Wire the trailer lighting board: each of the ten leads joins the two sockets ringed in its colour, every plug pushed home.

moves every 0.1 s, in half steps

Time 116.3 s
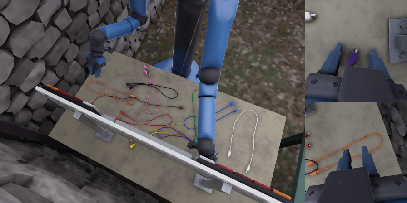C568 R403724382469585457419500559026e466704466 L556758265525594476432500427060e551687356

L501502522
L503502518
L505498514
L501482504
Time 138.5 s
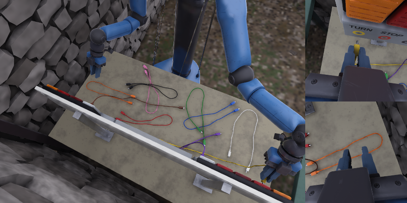C568 R403724382469585457419500559026e466704466 L592695247474581447410500544011e581676348

hold
L495500493502500499500
L492500486505500497500
L491500484
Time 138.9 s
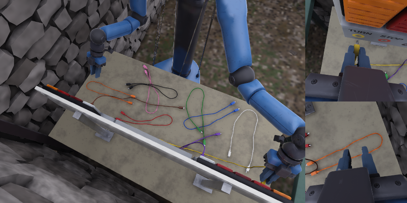C568 R403724382469585457419500559026e466704466 L591695245475583449410500544011e581674346

L491500484
L492498486
L495498489
L494500487
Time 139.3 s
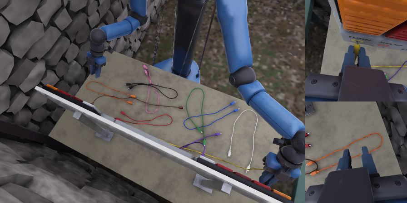C568 R403724382469585457419500559026e466704466 L590695243475583450410500544011e580672344

L492500481498500501500
L488502476
L488504476497500502500
L488504476
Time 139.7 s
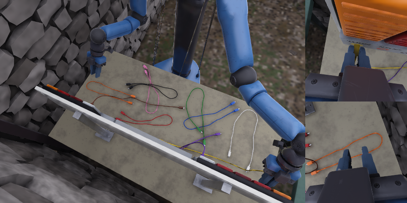C568 R403724383469585457419500559026e466704466 L589695241475583449410500544011e580670342

L488504472494500502500
L488504472
L488504472
hold
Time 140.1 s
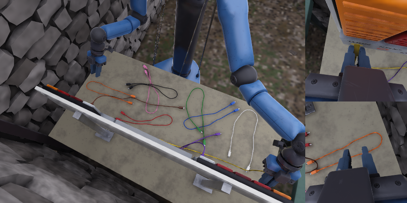C568 R403723383469585457419501559026e466704466 L589695241474582449410499544011e580670342

hold
L493502483497500500500
L497500492499500498500
L499500498499500498500
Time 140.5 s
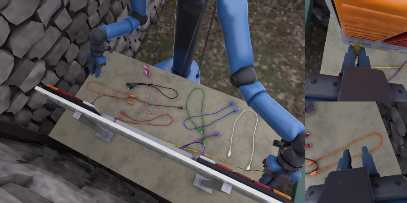C568 R403724382469585457419500559026e466704466 L589695241475583450410500544011e580670342

L498500501
hold
L495500496500500500510
L495500496500502500508
